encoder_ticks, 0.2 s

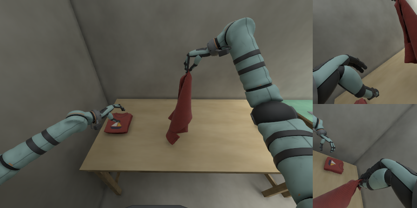R joints 77 39 -15 70 116 -109 19, 581 -148 502, 7 22 -97, 56 80 22, 0, tips 11 36 105, 18 40 105, 3 42 106. L joints 28 63 -29 111 70 -32 39, 520 200 272, 29 -53 -80, -85 23 -47, 55, tips 12 -6 105, 18 -73 105, 3 -74 105. Torso joints 338. Base. Head 0 36. Camera 101 0 683, 78 0 -62, 0 -100 0
2929,2494,1881,2844,3364,803,2260,0,11,36,105,18,40,105,3,42,106,2372,2760,1718,3308,2840,1689,2488,55,12,-6,105,18,-73,105,3,-74,105,338,0,0,2048,2048,2457

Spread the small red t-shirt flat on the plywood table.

2946,2479,1877,2816,3410,770,2215,0,18,71,83,15,17,91,4,29,98,2398,2744,1698,3272,2891,1691,2491,56,13,-4,105,18,-73,105,3,-74,105,338,0,0,2048,2048,2457
